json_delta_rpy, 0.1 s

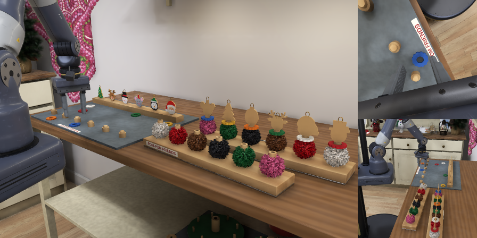R 423 116 60, -1 0 -100, -87 49 1, 49. Base. Camera -386 -686 348, 86 42 -29, 43 -90 -3

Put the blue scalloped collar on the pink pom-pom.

{"arm": {"position": {"x": 0.2, "y": 2.0, "z": -0.7}}}
